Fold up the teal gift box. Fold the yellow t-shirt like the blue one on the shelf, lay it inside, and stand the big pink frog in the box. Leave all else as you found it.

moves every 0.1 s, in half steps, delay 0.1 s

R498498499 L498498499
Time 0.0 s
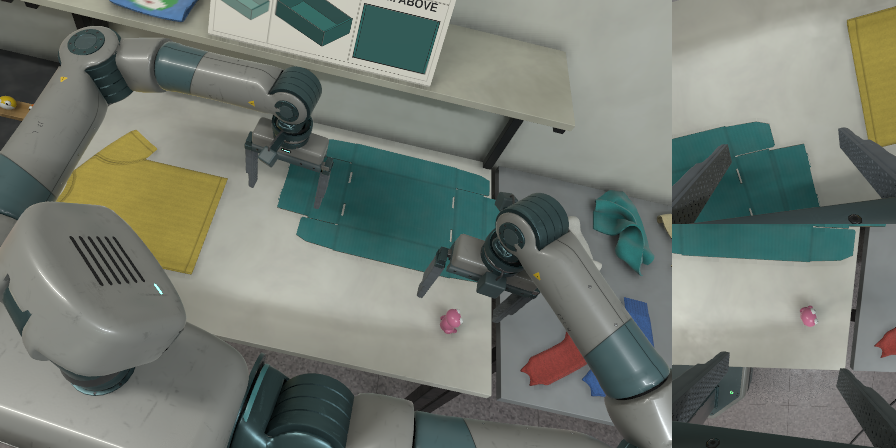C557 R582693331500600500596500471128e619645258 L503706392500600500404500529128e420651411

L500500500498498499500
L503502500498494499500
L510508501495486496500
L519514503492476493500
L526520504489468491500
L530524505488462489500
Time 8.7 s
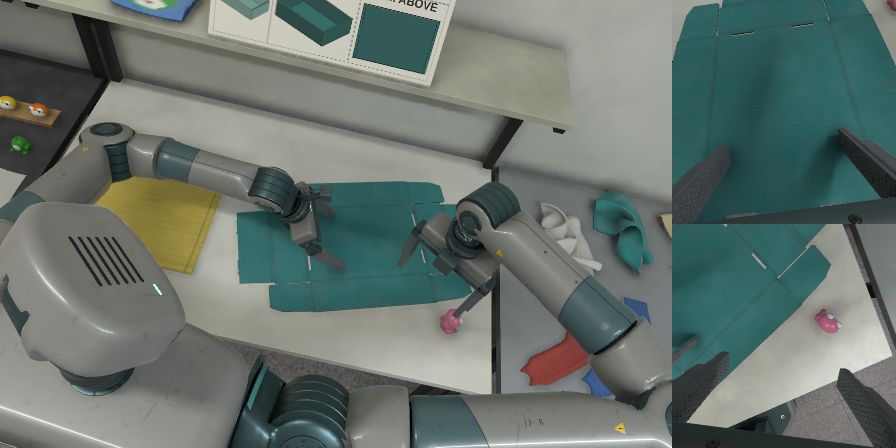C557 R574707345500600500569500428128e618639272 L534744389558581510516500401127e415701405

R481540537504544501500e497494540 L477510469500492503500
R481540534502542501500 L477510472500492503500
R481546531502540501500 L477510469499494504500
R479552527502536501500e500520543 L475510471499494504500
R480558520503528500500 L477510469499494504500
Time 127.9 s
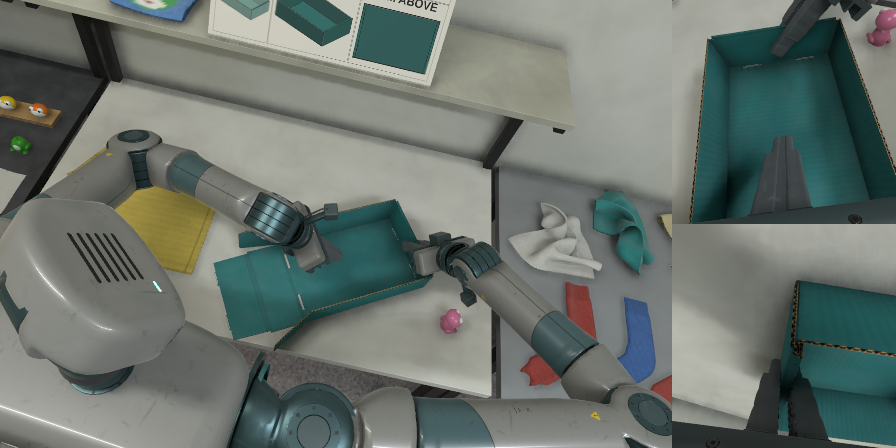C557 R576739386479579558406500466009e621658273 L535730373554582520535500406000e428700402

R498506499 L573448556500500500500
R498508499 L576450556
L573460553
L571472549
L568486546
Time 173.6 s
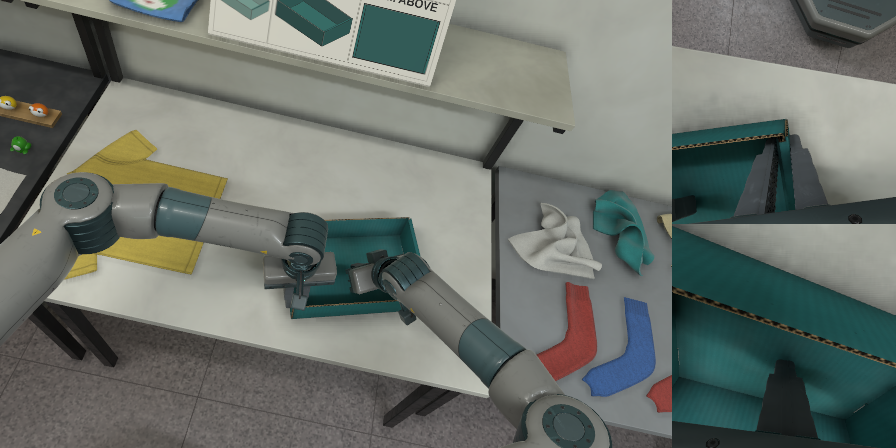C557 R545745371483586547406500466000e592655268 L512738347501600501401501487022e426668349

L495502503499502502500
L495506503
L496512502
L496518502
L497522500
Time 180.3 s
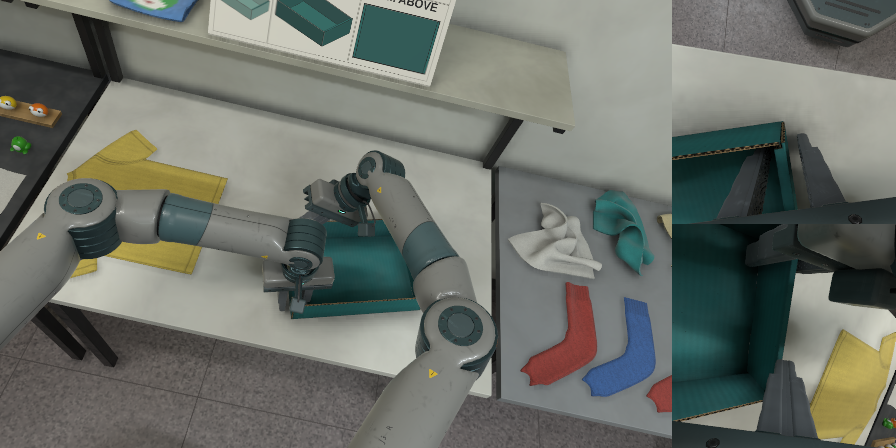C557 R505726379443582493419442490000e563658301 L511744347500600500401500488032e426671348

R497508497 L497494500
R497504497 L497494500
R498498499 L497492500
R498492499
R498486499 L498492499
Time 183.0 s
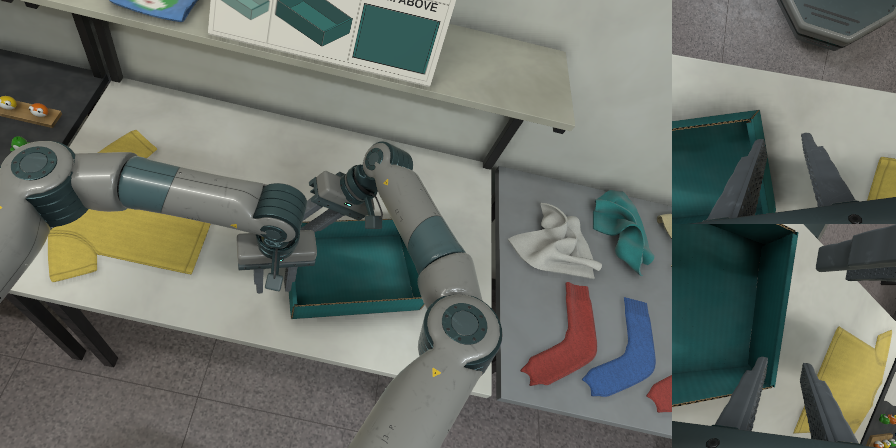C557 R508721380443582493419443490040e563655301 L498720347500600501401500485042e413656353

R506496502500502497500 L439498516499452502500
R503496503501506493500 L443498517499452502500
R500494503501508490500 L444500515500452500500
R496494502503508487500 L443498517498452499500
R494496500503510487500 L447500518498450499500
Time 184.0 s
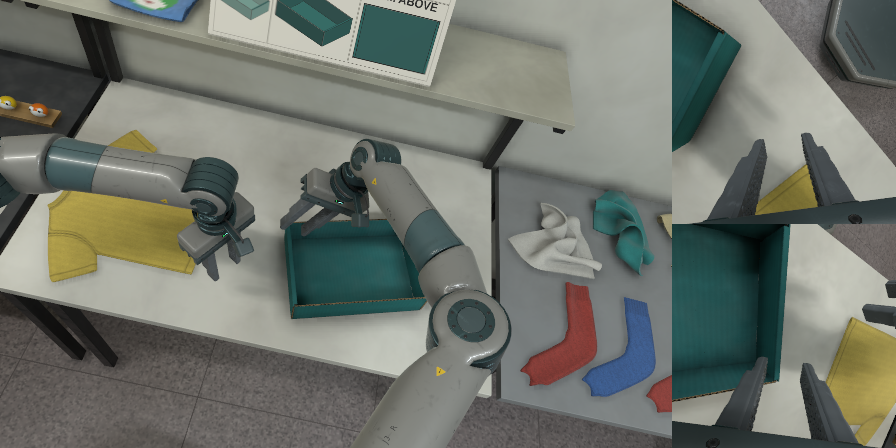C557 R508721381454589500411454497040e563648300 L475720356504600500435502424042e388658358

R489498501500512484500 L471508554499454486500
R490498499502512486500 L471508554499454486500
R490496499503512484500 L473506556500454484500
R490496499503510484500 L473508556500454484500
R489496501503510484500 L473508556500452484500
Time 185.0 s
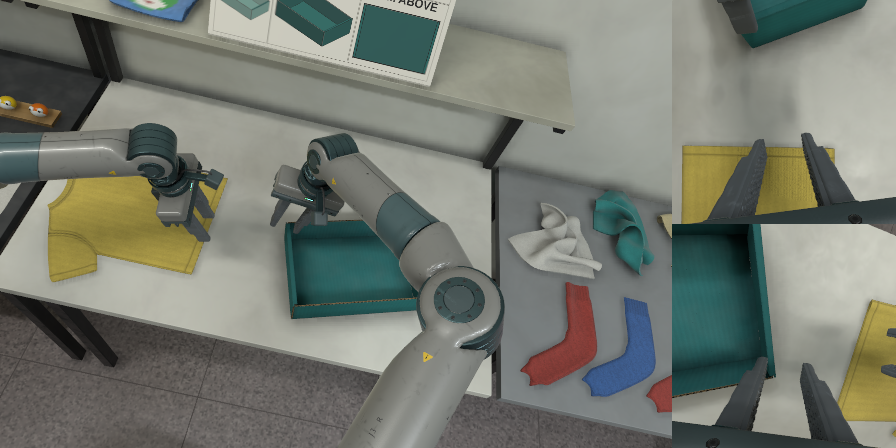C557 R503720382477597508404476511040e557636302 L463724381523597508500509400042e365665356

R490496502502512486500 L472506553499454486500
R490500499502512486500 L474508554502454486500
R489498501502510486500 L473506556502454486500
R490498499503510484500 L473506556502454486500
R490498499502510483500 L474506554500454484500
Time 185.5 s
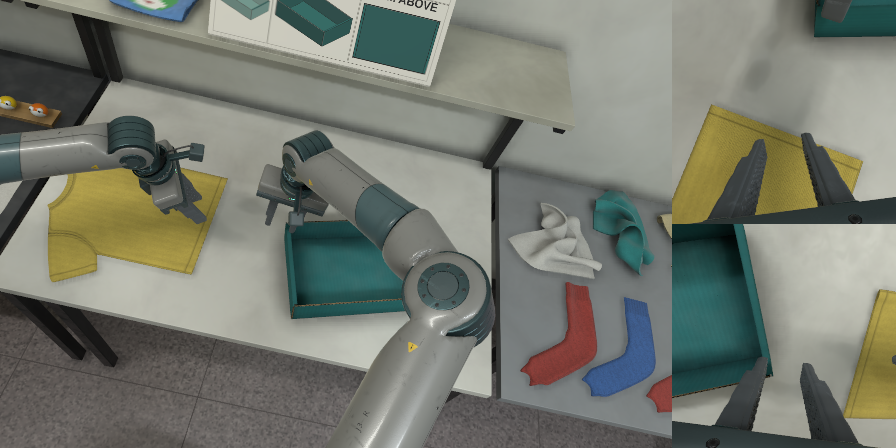C557 R501720383488599511403486519040e552631304 L457726393529594517534506406042e357669354

R490498499502510483500 L474508551499454486500
R492496501503510484500 L478506547501458487500
R493498499503510487500 L481504537501468490500
R496498499501508490500 L489502525501478493500
R497498497 L494500513
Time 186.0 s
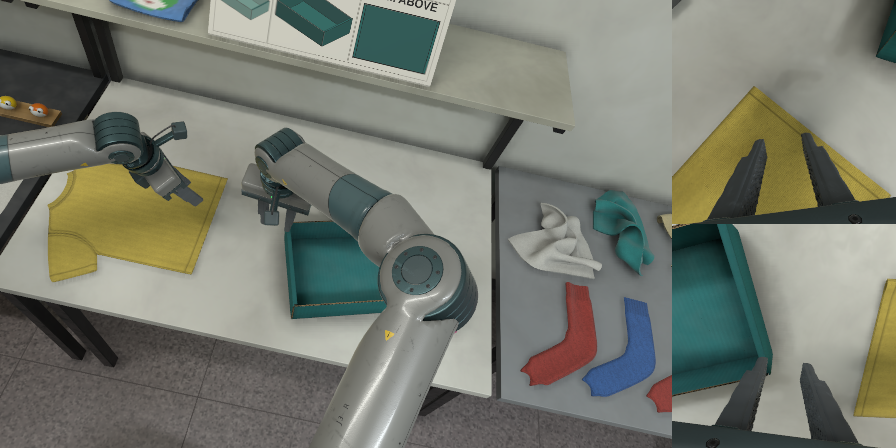C557 R499720383501599513403497526040e544626307 L452728404531591526563501422042e353672352

R498496499500502497500
hold
hold
R500498497
hold
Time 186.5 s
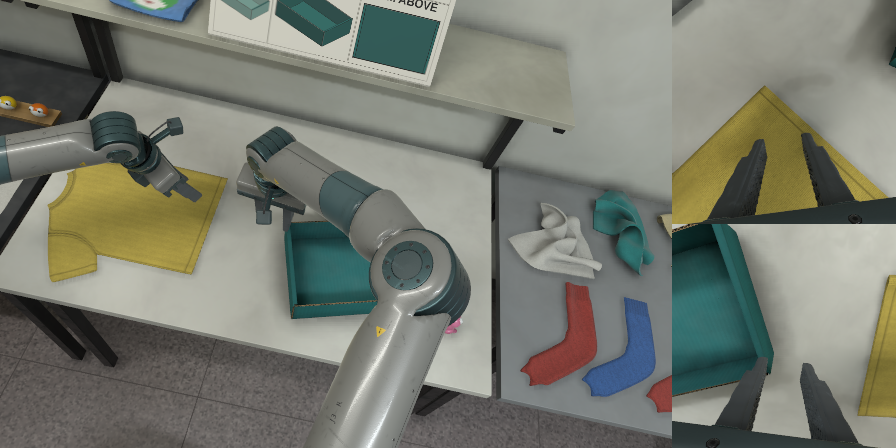C557 R499720383504599513404500528040e542625307 L451728406532591528566500425042e352673352

hold
R503498497 L503496497
R504498495 L504496495
hold
hold
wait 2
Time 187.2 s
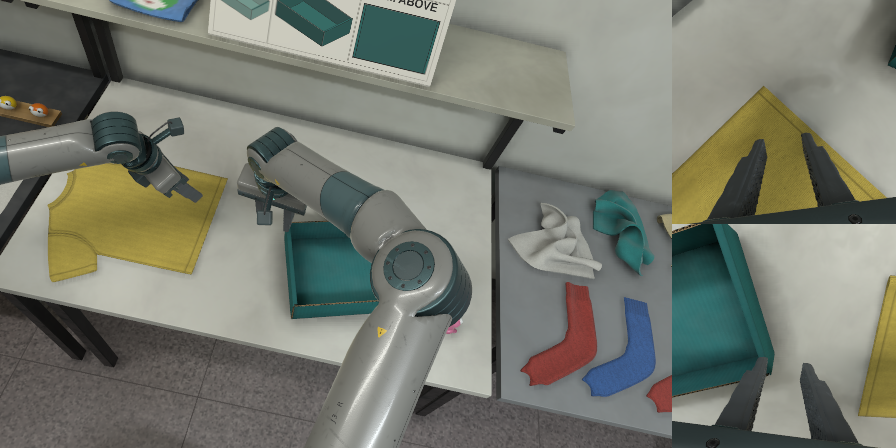C557 R499720383504599513404500528040e542625307 L451728406532591528566500425042e352673352

B502503501
B507513506
B515527512
B522541517
B526549520
B527551522
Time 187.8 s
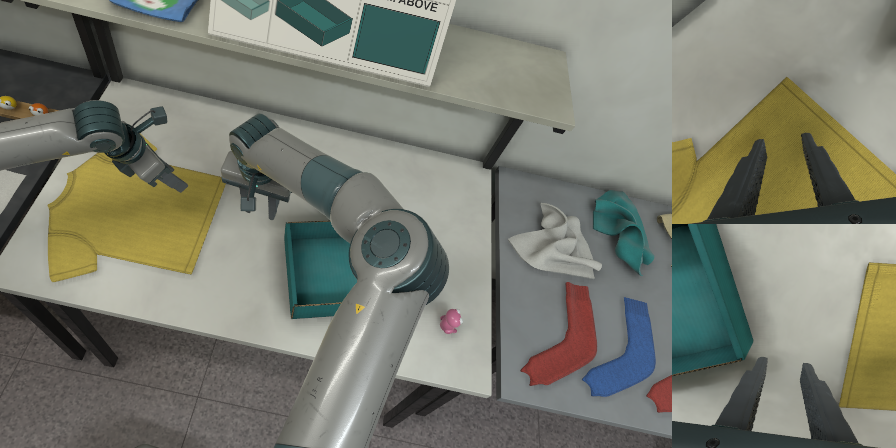C557 R487720392503599514403499525040e532625318 L439727413530591529568501427042e341673358

B526548521
B522540517
B515528512
B507513506
hold
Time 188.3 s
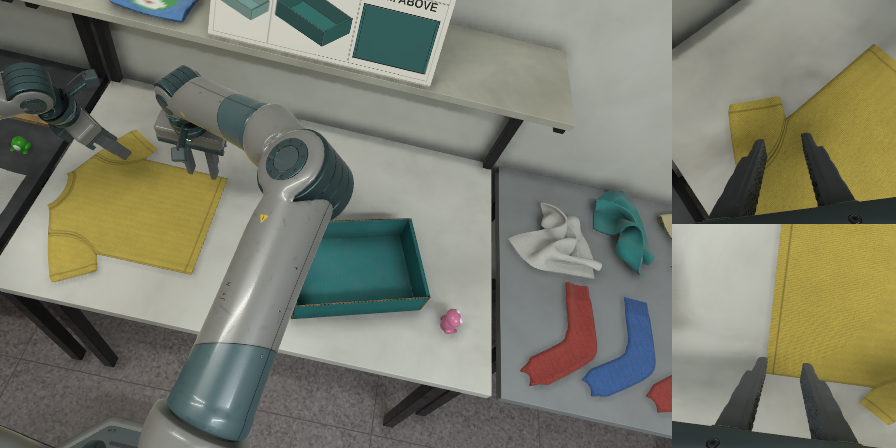C557 R456720413503599513402501519040e507625341 L407728431529591531573499431042e314673368

hold
hold
L496502502500498500500
hold
hold
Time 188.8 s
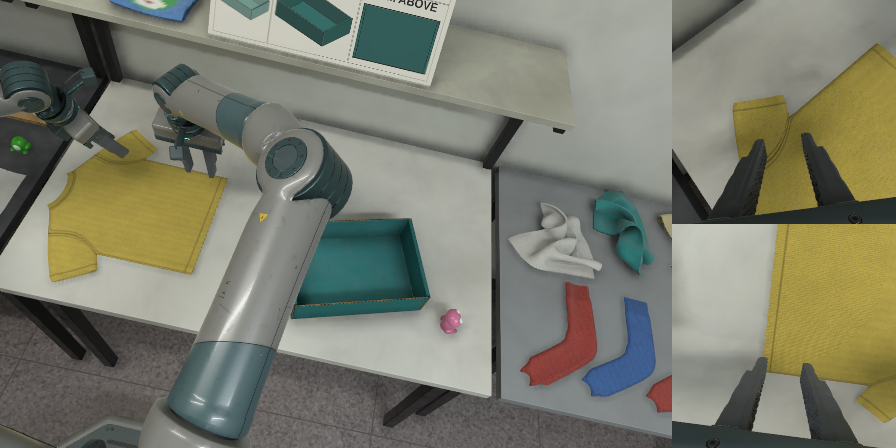C557 R456720413503599514402500519040e506625342 L407728431529591531573500432042e313673369

hold
hold
hold
hold
hold
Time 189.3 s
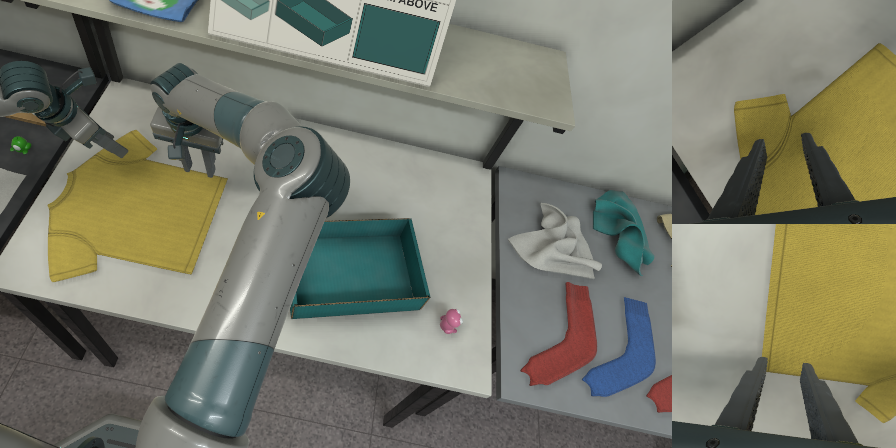C557 R456720414503599514402500519040e506625342 L406728431529591531574500432042e313673369

R502504501 L503502503499500502500
R503514505 L505508510497500503500
R507530514497500500500 L510518522496500505500
R510546522496500502500 L515528534493500508500
R513558527494500500500 L520536544491500508500
R513564530496500502500 L522540548489500509500
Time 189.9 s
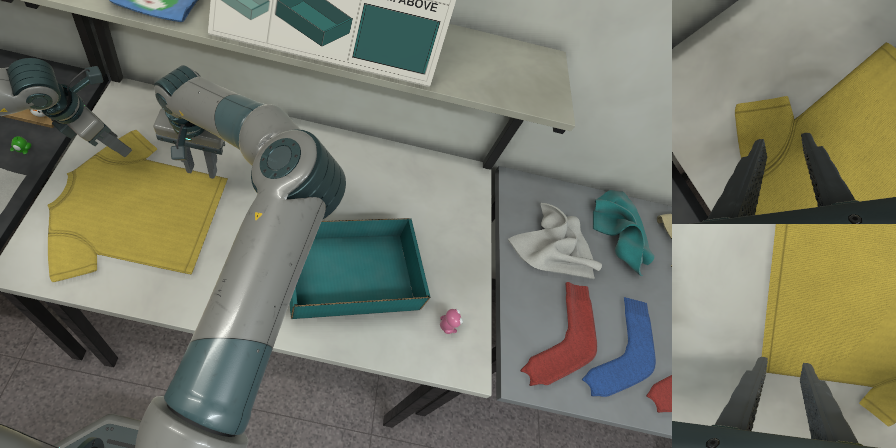C557 R456725416503599512402500519040e505629344 L408731435527592529573500432042e317674370

R512562529496500502500 L520540547489500509500
R510558528496500502500 L519538546491500511500
R510546528493500502500 L514530542492500509500
R508538528492500501500 L511524539492500509500
R506532529490500502500 L508518536492500509500
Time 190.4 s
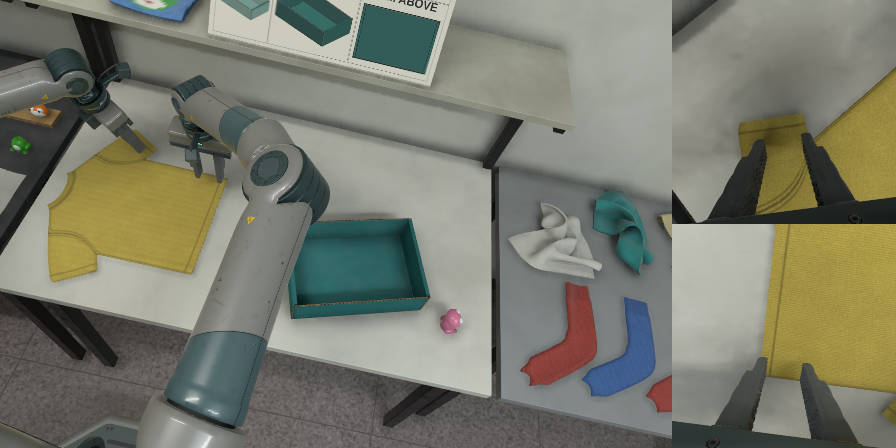C557 R459738423501600508402500519040e501642349 L412740445520596521573499432042e334675375

R506530527490500502500 L508516533493500508500
R506524521493500502500 L508514528496500507500
R504518514494500500500 L504512520498500506500
R500512506 L504510511
R502508501 L499508504
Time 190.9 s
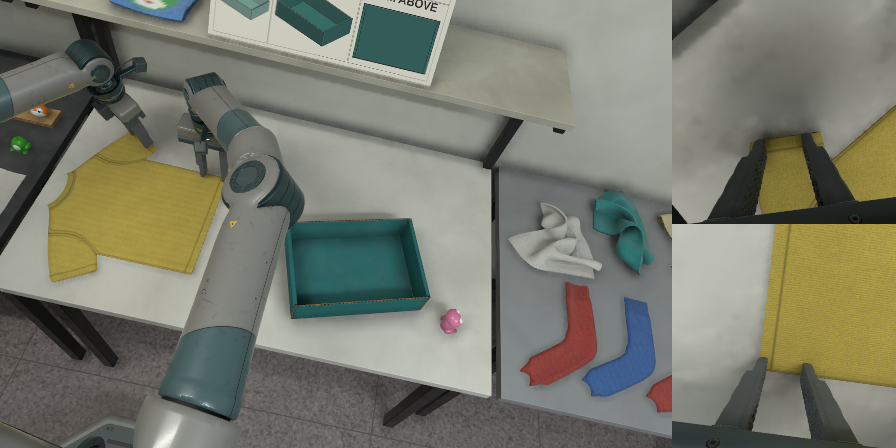C557 R460744428500600500402500519040e493653352 L413744452515598515573499432042e348675376

R500508497 L500508500
R501506498 L500506497
R500504497 L501504498
hold
hold
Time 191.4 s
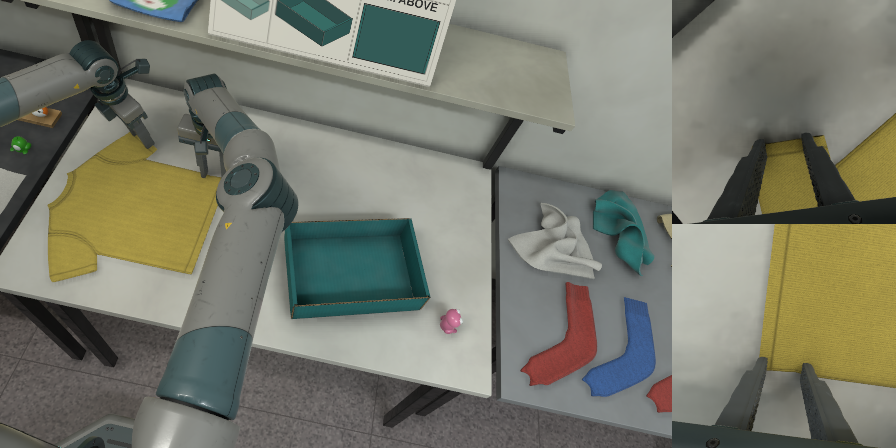C557 R460746429500600500402500519040e491655352 L413745453514598515573500432042e350675376

hold
hold
hold
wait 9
R500502497500500500497 L500502497500500500497
hold
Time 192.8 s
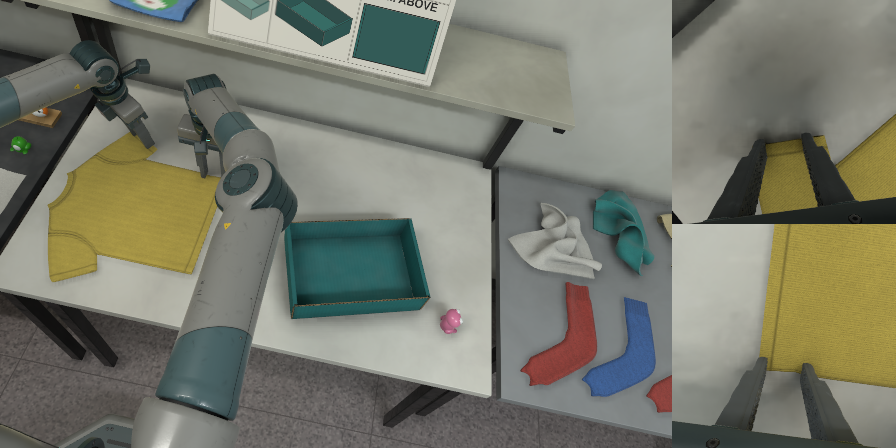C557 R460746429500600500402500519039e491655352 L413745453514598515573500432041e350675376

R500502497500500500497 L500502497500500500497
hold
R500502497502500501497 L500502497500500500497
hold
R500502497502500501497 L500502497500500500497
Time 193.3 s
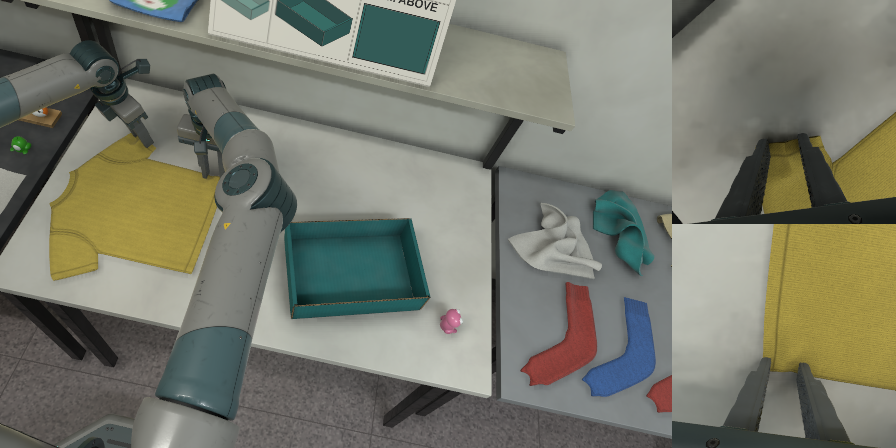C557 R460746429500600500402500519032e491655352 L413745453514598515573500432034e350675376

hold
R500502497500500500497 L500502497500500500497
hold
R500502497500500500497 L500502497500498500497
hold
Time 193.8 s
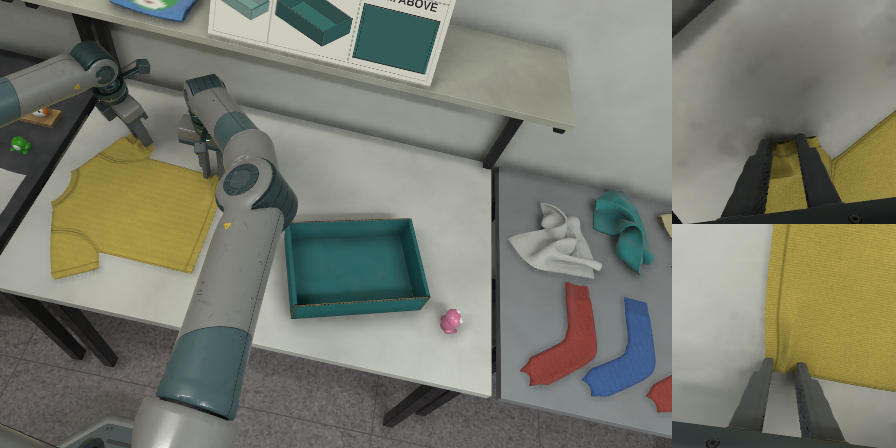C557 R460746429500600500402500519024e491655352 L413745453514598515573500432026e350675376

R500502497500500500497 L498502499500500500497
hold
R501502496500500500497 L498502499500500500497
hold
R503502497500500500497 L500502497500500500497
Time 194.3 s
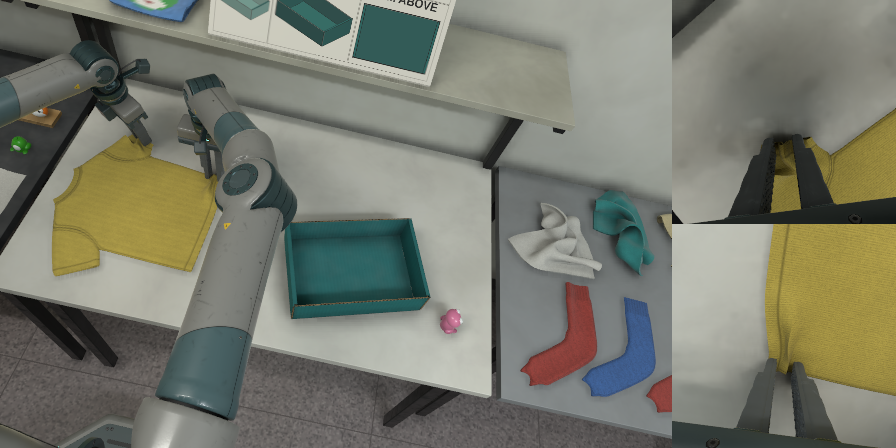C557 R460746429500600500402500519019e491655352 L413745453514598515573500432020e350675376

hold
R500502497500500500497 L500502497500500500497
hold
R500502497502500501497 L500502497500500500497
hold
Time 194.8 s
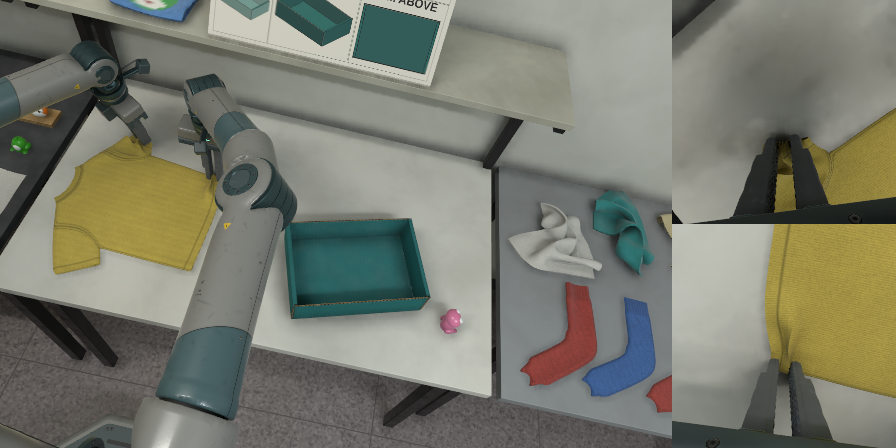C557 R460746429501600500402501519011e491655352 L413745453514598515573500432013e350675376

R500502497500500500497 L500502497500500500497
hold
R500502497500500500497 L498502499500500500497
hold
L500502497500500500497
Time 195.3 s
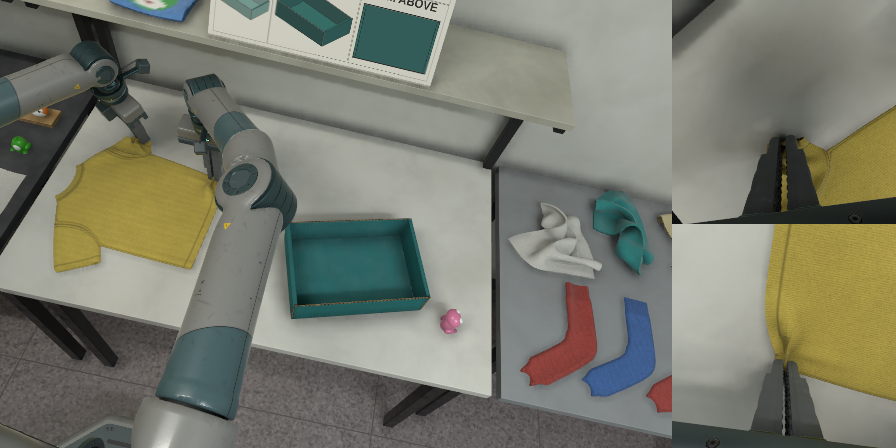C557 R460746429500600500402500519004e491655352 L413745453514598515573500432006e350675376

hold
hold
R501502496500500500507
hold
L498502499500500500507
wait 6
R501498496503500500500 L500494497503500500500
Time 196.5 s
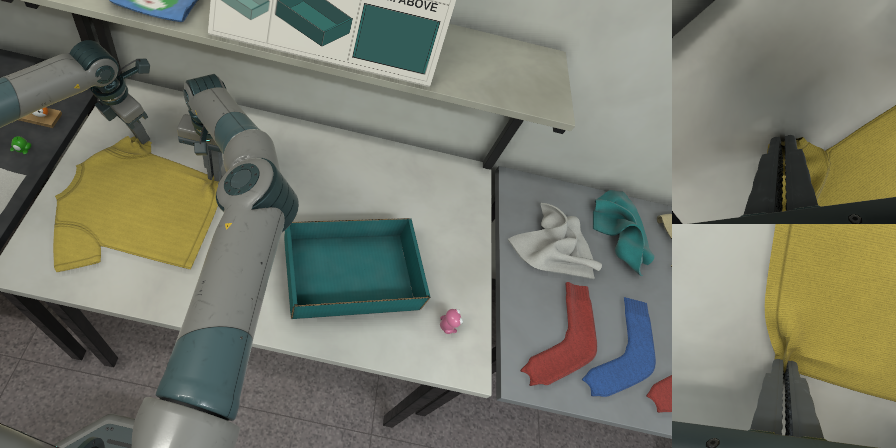C557 R460746429500600500402500519005e491655352 L413745453514598515573500432005e350675376

R501494496506500500500 L500488494
R501490496508500499500 L498478493506500500500
R500486494510500498500 L498470490507500498500
R501484493513500498500 L498466487510500498500
R499482492514500496500 L497464482510500498500
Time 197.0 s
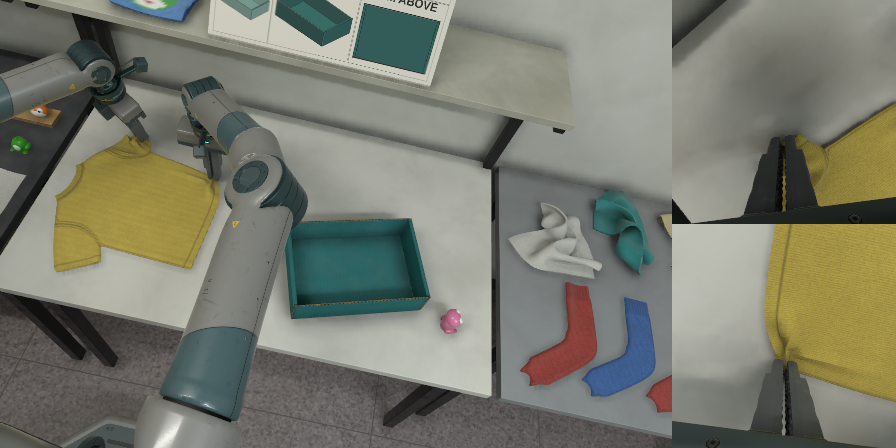C557 R460745429501600505402500519005e494652351 L413742453515597519573502432004e346674376

R499482492515500498500 L497464479510500498500
R499480492515500498500 L497462476510500498500
R499478489517500496500 L495462472510500498500
R499480486517500496500 L494460468510500498500
R498480485518500495500 L492462464511500496500
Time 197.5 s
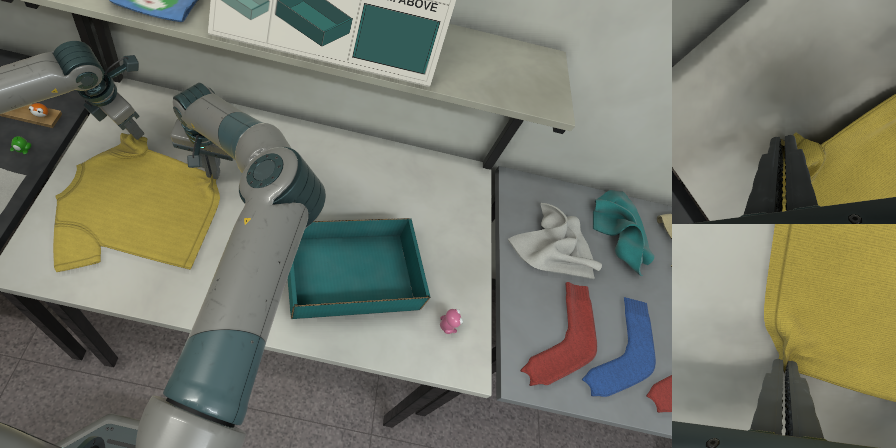C557 R460741427504598517402501519005e500644349 L413735448516595526574506432004e337672376

R496482483520500496500 L493464459511500496500
R497484482520500496500e515474486 L493468457513500498500
R496484480520500496500e519480485 L494470452513500498500
R497486479520500496500e519488487 L492476448513500498500
R496486478520500496500e518486489 L491478447514500496500
